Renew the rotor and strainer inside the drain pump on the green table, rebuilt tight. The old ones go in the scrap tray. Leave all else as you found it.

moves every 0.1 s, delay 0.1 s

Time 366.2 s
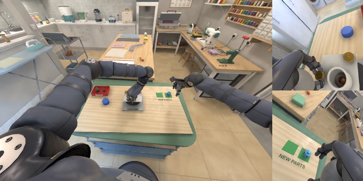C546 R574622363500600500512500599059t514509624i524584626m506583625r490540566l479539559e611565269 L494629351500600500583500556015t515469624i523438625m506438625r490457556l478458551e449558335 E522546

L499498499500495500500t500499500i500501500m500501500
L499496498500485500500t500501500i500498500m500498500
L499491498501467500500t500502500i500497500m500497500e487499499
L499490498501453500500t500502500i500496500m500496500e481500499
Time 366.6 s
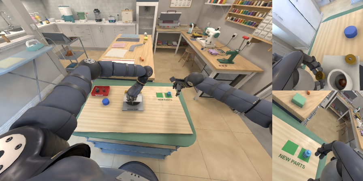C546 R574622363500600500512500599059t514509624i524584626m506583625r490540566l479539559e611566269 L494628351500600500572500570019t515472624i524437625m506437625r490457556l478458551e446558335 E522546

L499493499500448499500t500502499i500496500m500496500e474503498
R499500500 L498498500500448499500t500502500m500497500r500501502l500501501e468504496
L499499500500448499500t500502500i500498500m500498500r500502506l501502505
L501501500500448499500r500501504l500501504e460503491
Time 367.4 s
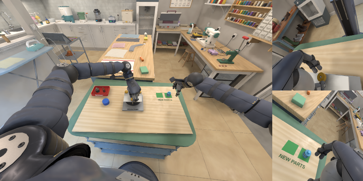C546 R574622363500600500512500599059t514509624i524584626m506583625r490540566l479539559e611566269 L494628351499600500431499572027t515474624i524432625m507432625r490461563l479461556e415559328 E522546

L499499500501450499500r500500502l500500502
L500500499500454499500e472487484
L501501499500461499500r500499501
L501502499501468500500r500499501l500499501
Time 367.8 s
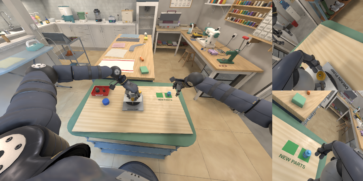C546 R574622364500600500512500599059t514509624i524584626m506583625r490540566l479539559e611566269 L494628351500600500401500516028t515474624i524432625m507432625r490461565l479462559e405556322 E522546

L500503499500471500500
L500503499500471500500
L500503499500471500500e494507497
L500501500500479499500
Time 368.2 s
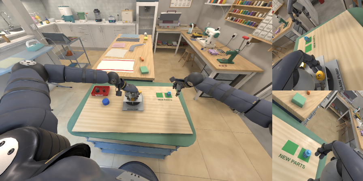C546 R574622364500600500512500599059t514509624i524584626m506583625r490540566l479539559e611566269 L494629351499600500406499465028t515474624i524432625m507432625r490460566l479461560e400553319 E522546

L500501501500490499500
L500500501
hold
hold
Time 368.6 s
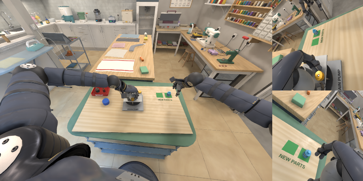C546 R574622364500600500512500599059t514509624i524584626m506583625r490540566l479539559e611566269 L494629351500600500412500452028t515474624i524432625m507432625r490460566l479461560e399555319 E522546

hold
L500500500500501500500t500496500i500504500m500504500
L500500500500502500500
L500500500500503500500i500504500m500504500
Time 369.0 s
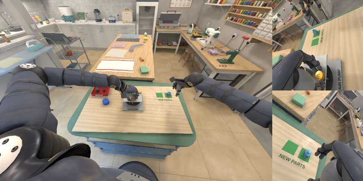C546 R574622364500600500512500599059t514509624i524584626m506583625r490540566l479539559e611566269 L494629351500600500412500453022t515472624i524435625m507434625r490460566l479461560e399555319 E522546

L500500500500503500500t500497500i500504500m500504500
L500500500500503500500i500501500m500501500
L500500499500504500500t501487496i499505498m499505497r500500497l500500498
L499500499500514501500t502478492i498510496m499509495l501500497
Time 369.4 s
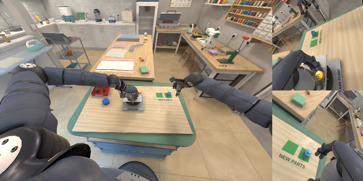C546 R574622364500600500512500599059t514509624i524584626m506583625r490540566l479539559e611566269 L494630351500600500409500458018t515470624i524436625m506436625r490460566l478461559e399554319 E522546

L499500500500524501500t502477491i498511496m499510495r500500497
L500500501500529500500i499512496m500511496r500500497l501499497
L500499501500532500500r500500497e507517504
Re499502500 L501499500500533500500r500500497l500500498e508523506
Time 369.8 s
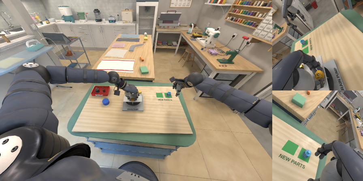C546 R574622364500600500512500599059t514509624i524584626m506583625r490540566l479539559e611566269 L493630351499600500400499498015t517467623i524437625m506438624r490460562l479460555e402557320 E522546

L501500500500536499500r500500497l500500498
L500499500500544500500
L501499499500551500500t500479492r500499497l500499498
L501500499500554500500e542504520
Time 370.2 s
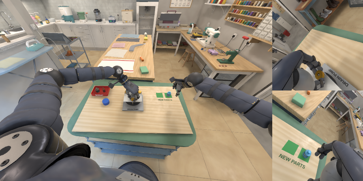C546 R574622363500600500512500599059t514509624i524584626m506583625r490540566l479539559e611566269 L494630351500600500419500558015t516468623i524437625m506438624r491459559l479460553e413564326 E522546

L500499499500555500500
L500499499501555501500r499499499l500499499
L500500499501555501500e548494514
L500499499501555501500
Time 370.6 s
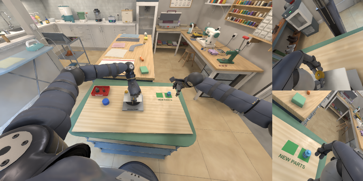C546 R574622363500600500512500599059t514509624i524584626m506583625r490540566l479539559e611566268 L494630351501600500478500597015t516468623i524438625m506438624r490458557l478459552e427565332 E522546

L500499499501555501500t499479492r500499499l500499499e539492507
L500500499500555501500
L499499499500552501500
R500500499 L500499499501544501500e517486502
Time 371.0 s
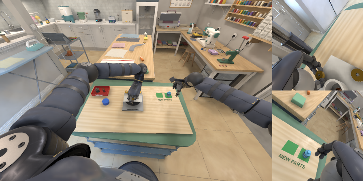C546 R574622363500600500512500599059t514509624i524584626m506583625r490540566l479539559e611566268 L494630351501600499563500577015t517468624i524438624m506439624r490457556l478458551e446561335 E522546

L500499499501532501500e511481501
L499499500501516501500
L499499500
hold
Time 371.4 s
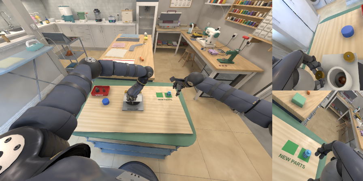C546 R574621363500600500512500599059t514509624i524584626m506583625r490540566l479539559e611566269 L494629351500600499583501556015t516468623i524438624m506438624r490457556l478458551e449556336 E522546

hold
hold
hold
hold
R499499500 L498498500
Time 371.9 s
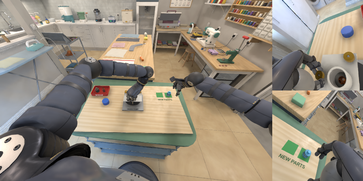C546 R574621363500600500512500599059t514509624i524584626m506583625r490540566l479539559e611566269 L494629351500600500583500556015t516468623i524438624m506438624r490457556l478458551e449556336 E522546

hold
hold
L498498499500497500500t499481494i498508498m500508497
L497496499500490500500t499492498i499503499m500503499
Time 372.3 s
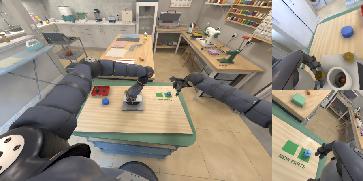C546 R574621364500600500512500599059t514509624i524584626m506583625r490540566l479539559e611566269 L494629351500600500583500556015t515468624i524439624m506438624r490457556l478458551e449556335 E522546

L497492498500473500500t501500500i500499500m500499500e491500500
L498489498501457500500t501501500i500498500m500498500e483499499
L499490498501450500500t502501499i501496500m500497500e477500498
L499495498500448499500t501503499i500496500m500496500e470505497
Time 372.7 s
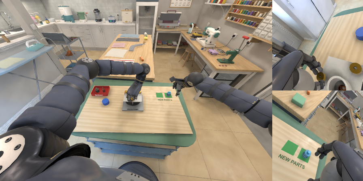C546 R574622364500600500512500599059t514509624i524584626m506583625r490540566l479539559e611566269 L493626351500600501548500588018t515470624i524437625m506437625r490457556l478458551e442557335 E522546

R500500499 L500499500499448499500t500504500i500496500m500496500r500500503l501502503e466505495
R501501500 L501501501499448500500i499497501r500501504l501503504
L501503501500448500500r500502507l500501504e458502489
L500506500500448499500i500499501r500501504l501502503
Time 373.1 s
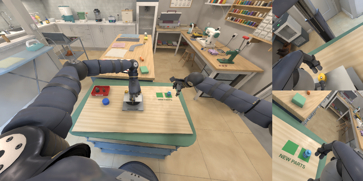C546 R574622363500600500512500599059t514509624i524584626m506583625r490540566l479539559e611566268 L494626351499600500472500596027t515474624i524433625m506432625r490458559l479460554e427558332 E522546

L499504500501448499500i500499500r500500503l501502503e456498484
L499501501501448499500m500499501r500500502l501501503e457494481
L500500501500449499500r500500502l500500502
L500500500500451499500r500500502e467488482
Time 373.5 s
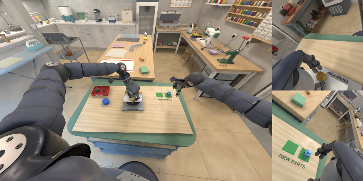C546 R574622364500600500512500599059t514509624i524584626m506583625r490540566l479539559e611566269 L493628351499600500417499556028t515475624i524432625m506432625r490459563l479462557e413558327 E522546

L500501499501458500500l500500501
Re500501500 L500501499501466499500r500501501l500500501e487484491
L501502499500470499500r500501501
L500503499499472500500
